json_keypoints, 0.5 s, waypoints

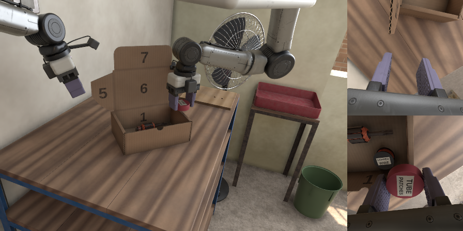R 213 -84 962, 0 0 -100, -16 -99 0, 54. L 364 202 1025, -9 -33 -94, -96 28 0, 43. Base. Camera -322 477 1329, 63 -62 -47, -67 -74 8
{"right": {"points": [213.1, -83.4, 1082.3, 218.6, -47.0, 962.3, 206.5, -120.1, 962.4]}, "left": {"points": [375.2, 241.1, 1137.4, 334.1, 210.6, 1024.5, 394.1, 193.1, 1024.6]}, "base": [0.0, 0.0, 0.000]}

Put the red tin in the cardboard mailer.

{"right": {"points": [247.3, 59.3, 1075.8, 256.8, 94.6, 956.0, 237.9, 25.2, 955.6]}, "left": {"points": [375.0, 241.2, 1137.1, 333.9, 210.5, 1024.2, 393.9, 193.0, 1024.4]}, "base": [0.0, 0.2, 0.000]}
